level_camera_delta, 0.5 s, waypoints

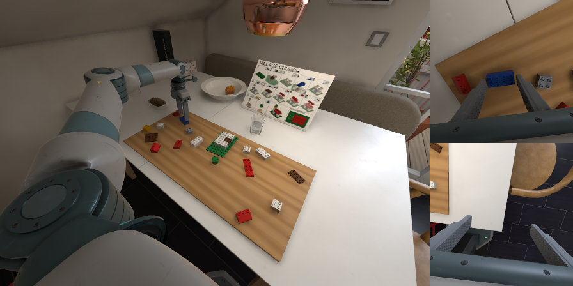R 471 244 11, 0 100 0, 78 0 -62, 128. L -178 521 780, 0 100 0, 57 0 -82, 65. Base. Head 38 43. Camera 575, 0 69 73, 100 0 0

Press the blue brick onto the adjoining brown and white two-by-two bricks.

R500500501500500500500 L499507501500500500500 B500500500
